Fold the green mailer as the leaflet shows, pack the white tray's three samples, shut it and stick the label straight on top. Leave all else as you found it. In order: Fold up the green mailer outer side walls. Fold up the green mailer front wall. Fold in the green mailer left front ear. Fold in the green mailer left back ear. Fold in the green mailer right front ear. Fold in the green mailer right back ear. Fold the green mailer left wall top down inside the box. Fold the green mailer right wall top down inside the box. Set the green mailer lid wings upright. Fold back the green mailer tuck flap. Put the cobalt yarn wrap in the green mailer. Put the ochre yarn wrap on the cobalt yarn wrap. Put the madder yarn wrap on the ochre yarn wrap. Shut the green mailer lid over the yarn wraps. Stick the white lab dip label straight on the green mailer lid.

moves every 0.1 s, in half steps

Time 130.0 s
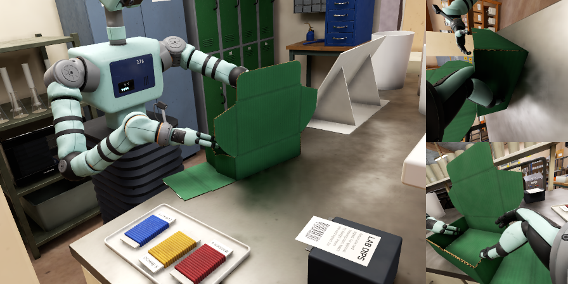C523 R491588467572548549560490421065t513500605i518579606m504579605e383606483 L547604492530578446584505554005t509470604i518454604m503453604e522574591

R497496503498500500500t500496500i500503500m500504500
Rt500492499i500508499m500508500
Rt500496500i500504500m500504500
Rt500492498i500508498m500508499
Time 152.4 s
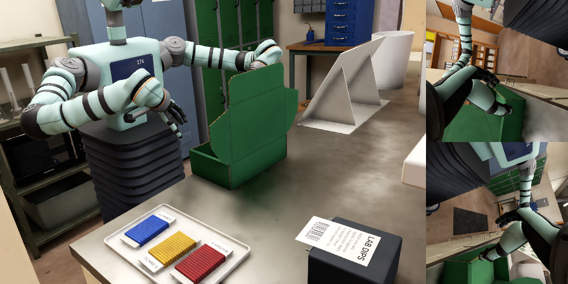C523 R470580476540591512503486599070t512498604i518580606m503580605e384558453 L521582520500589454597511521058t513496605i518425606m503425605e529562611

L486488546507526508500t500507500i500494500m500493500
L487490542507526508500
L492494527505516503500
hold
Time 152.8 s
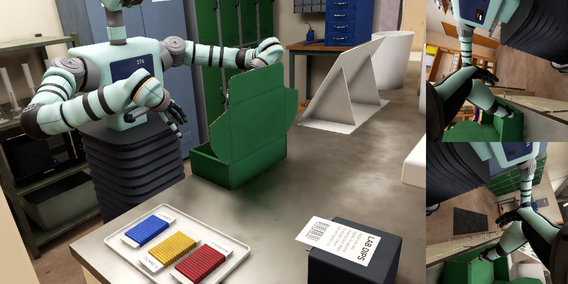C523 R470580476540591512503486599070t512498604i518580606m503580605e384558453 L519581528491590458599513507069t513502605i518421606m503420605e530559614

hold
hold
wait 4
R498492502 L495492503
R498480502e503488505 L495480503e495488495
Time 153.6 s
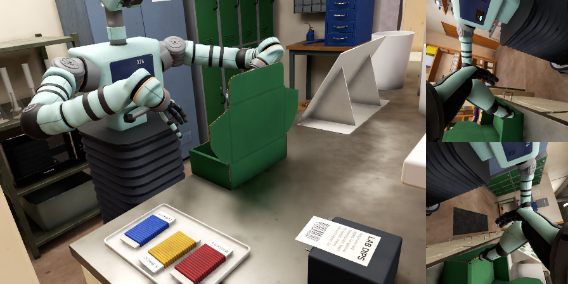C523 R470579476540591512503486599070t512498604i518580606m503580605e384558453 L519580528491590458599514507069t513502605i518421606m503420605e530559613

R497464503498500498500e504476511 L498464502e491476494
R497452503e505466513 L497450503e490464492
R495444503e510462512 L495444503e490460492
R498448502e510462512 L498448502e490460490
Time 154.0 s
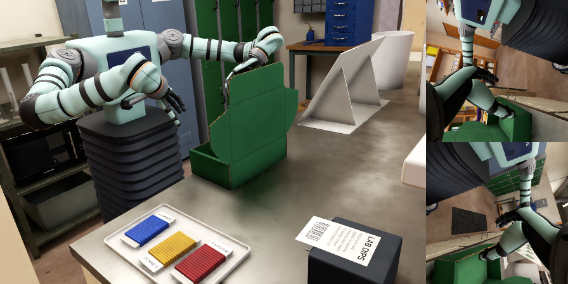C523 R470569476541590511503487599070t512498604i518580606m503580605e384551456 L518570528491590458599514507069t513502605i518421606m503420605e528551613

R500458500e508464512 L500458500e490462492
R500462500e506464511 L500462500e491462494
R500458500e506460510 L498458500e491462494
R498458502e506462510 L500458502e491462494
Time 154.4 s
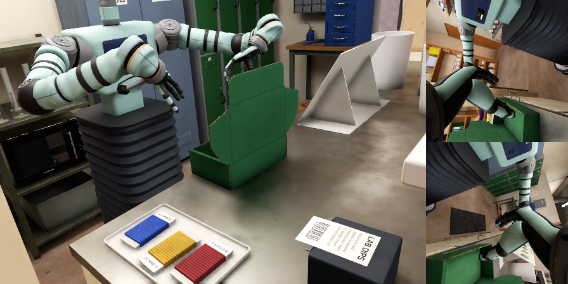C523 R470560476541590511503486599070t512498604i518580606m503580605e385542458 L519561528490590458599514507069t513502605i518421606m503420605e526543612

R498458502e506464510 L500458502e491462494
R498466502e506468510 L498466502e491466494
R498482502500500502500e506480510 L498482502e491478494
hold
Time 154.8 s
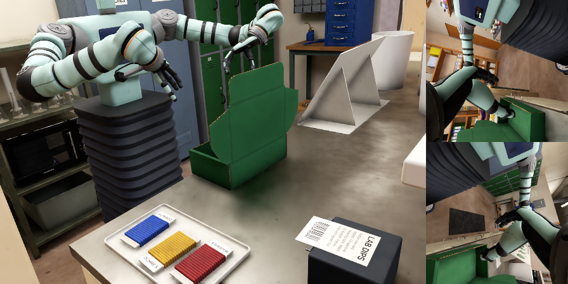C523 R470553476541591511503487599070t512498604i518580606m503580605e386535460 L519554528491590458599514507069t513502605i518421606m503420605e524535611

hold
hold
hold
L498494502
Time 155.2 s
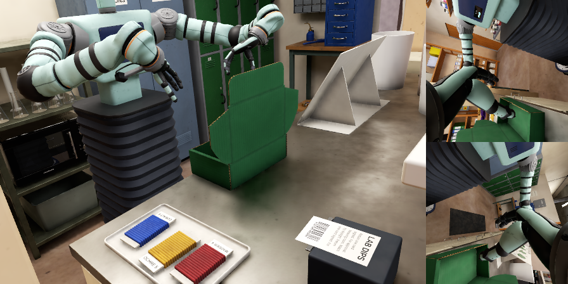C523 R470554475540591511503487599070t512498604i518580606m503580605e386536460 L519555528490590458599514507069t513502605i518421606m503420605e524536611

B503499500
B511497500
R500498498 B524494500
R506502491502500500500 B536492500
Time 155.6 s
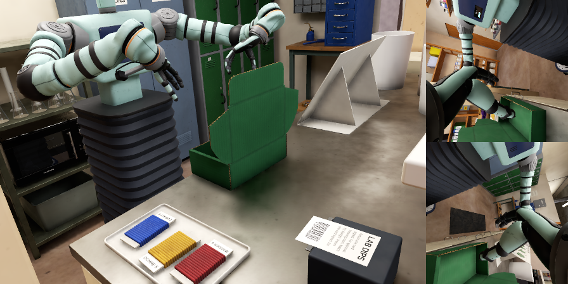C523 R472552473541591510503487599070t512498604i518580606m503580605e389536455 L521554525491590457599513507069t513502605i518421606m503420605e527536606

B545490500
B550488500
B552487500
R493494503 B549488500
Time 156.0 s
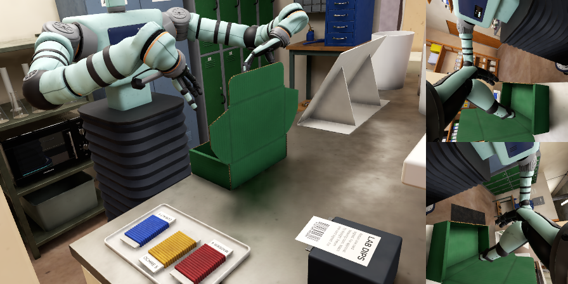C523 R486554452540591512503486599070t512498604i518580606m503580605e402536437 L535555504490590458599514507069t513502605i518421606m503420605e539536588

B542490500
B533492500
B521495500
B509498500
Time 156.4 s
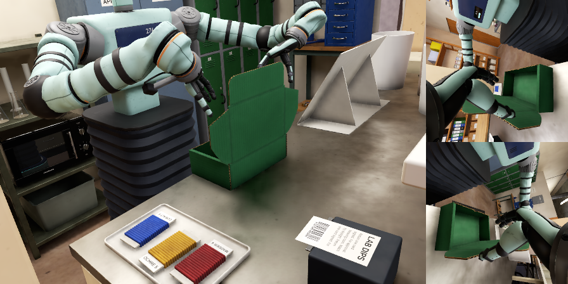C523 R494554439540591512503486599070t512498604i518580606m503580605e409536424 L542555491491590458599514507069t513502605i518421606m503420605e548536576

hold
hold
hold
hold
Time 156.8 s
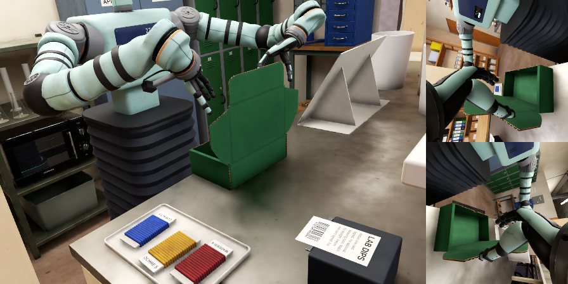C523 R493553440541591511503487599070t512498604i518580606m503580605e409535424 L542554493491590458599513507069t513502605i518421606m503420605e548536575

hold
hold
hold
hold
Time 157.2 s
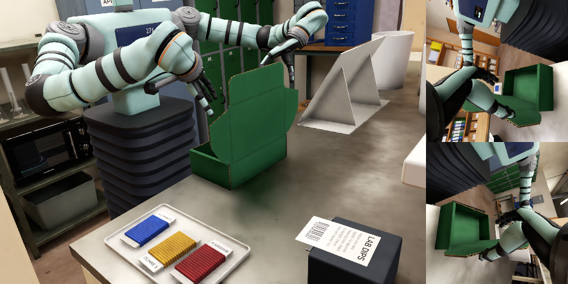C523 R494554439540591511503486599070t512498604i518580606m503580605e410535424 L543555491490590458599514507069t513502605i518421606m503420605e548536575

hold
R510494490500504500500 L508494481500502500500
R528496475500508500500t500501500 L522492458500506500500i500499500
R532508476500510498500 L528496449500506500500t500496500i500502500m500501500
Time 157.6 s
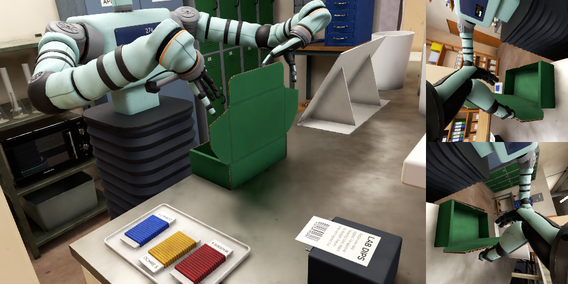C523 R496553437541591510506486599069t512498604i518580606m503580605e413535424 L545554487489590458599514505069t513502605i518420606m503419605e547534569

R526522483500510498500i500499500m500499500 L523504450500504500500t500499500i500501500
R517530496500510498500t500504501 L509518461500500500500t500495501i500503501m500502500
R509536506500508500500t500501500m500498500 L497536477502496500500t500500499i500501500
R503538513502506500500t500504500i500499500m500499500 L490546488500494500500t500496500i500502500
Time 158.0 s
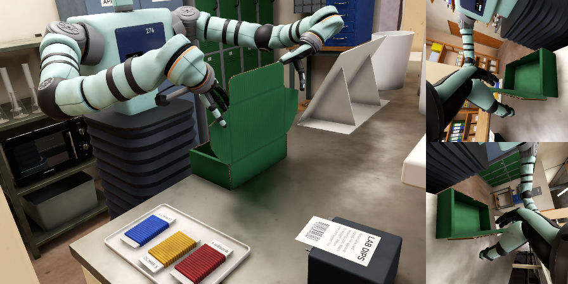C523 R501560435542591508513485598066t512501605i518579606m503579605e415539426 L548559478488591459599515504064t513498605i518422606m503421605e545534558

R503536513504508501500t501510501i500495501m500497500 L489544494500490502500t500501499i500498499m500502500
R502520509506516499500t501500500i500499500m500499500 L492526500501482506500t500497500i500500499
R497502505508524500500t500507500i500496500m500496500 L495506505502474511500t500490500i500505500m500505499
R493494505510528500500t500497499i500502499m500498500 L494494507501472513500t500499500i500501500m500501500
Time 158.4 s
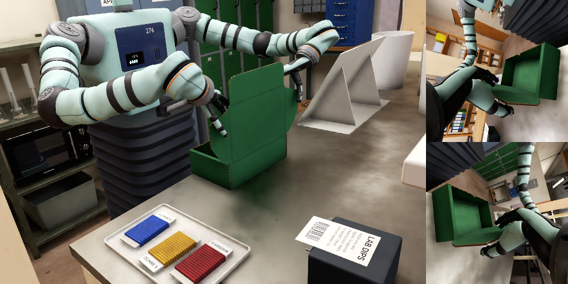C523 R502565436542590508524480595059t513505605i518576606m503577605e411544427 L546565477489590459597520517059t513495605i518424605m503424605e544540562

R490492506512530501500t500499499i500498499m500498500 L492492507501472513500t500494500i500505500m500503500
R490494506514528501500t500503500i500498500m500497500 L494494507502472511500t500504500i500501500m500501500
R492494507512528501500t499500500i500498500m500498500 L494494509502470511500t500502500m500502500
R492494507512532501500t500504500i500498500 L492494508499468512500m500502500
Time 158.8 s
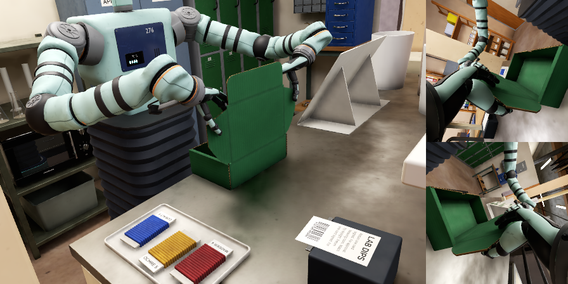C523 R501565437543590507545472585055t512507605i518574605m504575605e404547427 L545565479490590458588527538056t512494605i518426605m504425605e545543569

R492496508513534499500t501508500i500495500m500496500 L490494508497468512500t501500500i500501500m500503500
R492496510511534496500t502515499i500491500m500494499 L490494510497466512500t501493500i500505500
R492494510511534496500t503519497i500487499m499491499 L490494510497466514500t502483499i500511500m499506500
R494494511513534497500t502512498m499491499 L490496508497466514500t503471495i500519498m499510499
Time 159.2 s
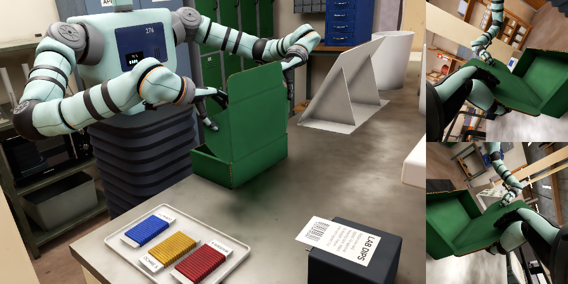C523 R499564439545589503564465568039t511517604i518566605m505572605e396550427 L544564480493589455573535559048t511489605i518431605m504427605e544547579

R495496511513532497500t502505499i500496499m499494499 L489498506497468512500t504471493i500520497m499513498
R495496513511532496500t502500500i500502500m499498500 L487496503497468512500t503480495i500513497m500512498
R497496514511530496500t502495501i500506501m499502501 L487496501497470512500t502491498i500504499m500508499e497504530
R498496510507518497500t502493501i500508501m499504501 L489496502496482507500t501498501i500499501e498500518
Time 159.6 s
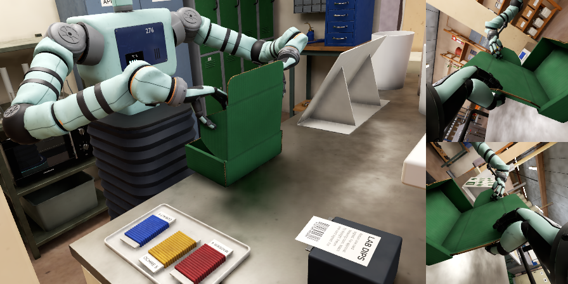C523 R499564441548588500578458547037t510515604i518563605m504565604e390552428 L542564481497588453553542574013t512470602i518450603m504440604e543549587

R499498504502506498500t503494501 L494498501t501501501i500497502m500502501
Rt504495500m499505501 Lt502502501i500497501
Rt505497500m499506501 L498498500500500500500t502502501i500497501m499500501
R500498502t505498500 Lt502502501
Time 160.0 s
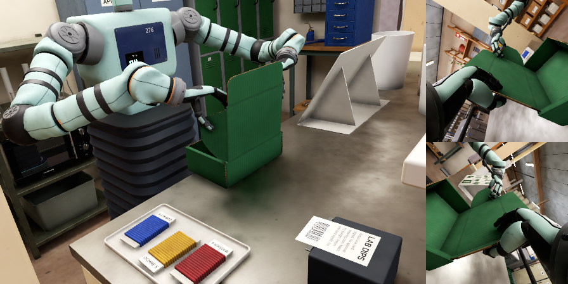C523 R499564441548588500578457545047t511508604i518569605m504567605e390552429 L542564481497588452551543575018t511475604i518446604m504442605e543549588

Rt504500500i500499500 Lt502502500i500498500
R499496504502508498500t503502500m500502501 L494496501500492502500t502502500i500497500m500498500
R498496508507520497500t502503500m500501500 L490498500498480508500t503502500i500496500
R497496512509526496500t502511500i500494500m500497500 L487498501496474509500t503506501i500494501m500495501
